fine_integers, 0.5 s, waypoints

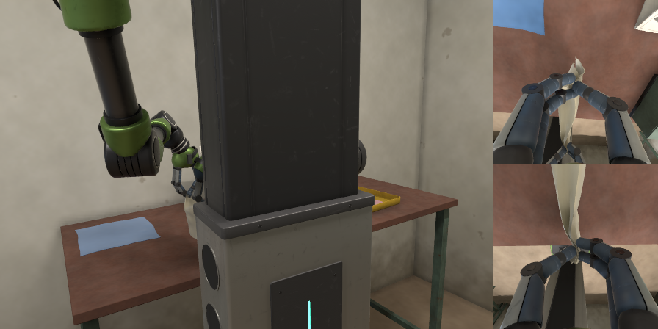R 358 -55 155, 0 1 -100, 12 -99 -1, 0, tips 0 -7 142, 12 9 144, -12 9 145. L 550 -47 156, 0 0 -100, 8 -100 0, 0, tips 0 4 142, 12 -9 146, -12 -2 143. Base. Camera -563 274 474, 88 -43 -20, -44 -90 -4
35765,-5513,15466,-31292,-1958,26,0,0,-729,14205,1151,908,14426,-1151,911,14458,55036,-4671,15623,31352,1180,50,0,0,372,14168,1152,-903,14580,-1151,-178,14337,0,0,0

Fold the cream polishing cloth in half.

35679,-3757,13101,-31336,-1827,-9,0,0,502,13544,1152,-179,13953,-1152,-241,13963,54939,-2840,13055,31352,1179,50,11,0,-884,13487,1152,587,13928,-1151,597,13935,0,-12,-4
